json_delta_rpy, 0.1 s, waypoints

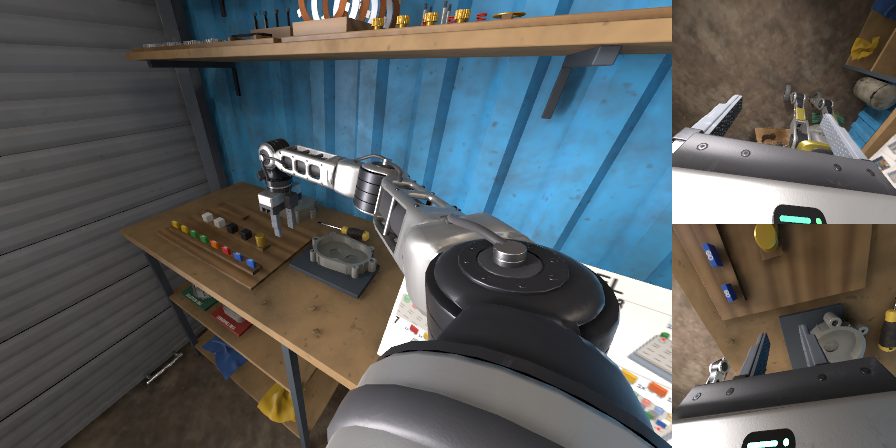R 518 -496 129, 0 0 -100, -1 -100 0, 42. L 340 300 354, 0 0 -100, 0 -100 0, 110. Base. Head -58 32. Camera 87 -76 507, 45 -72 -53, -85 -53 0

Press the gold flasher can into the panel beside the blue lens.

{"right": {"position": {"x": -0.4, "y": -0.4, "z": 0.2}}, "left": {"position": {"x": 0.1, "y": 0.1, "z": -0.1}}, "base": {"forward": 6.1, "left": 0.0, "turn_left": 0.0}, "head": {"pan": 0.1, "tilt": 0.0}}
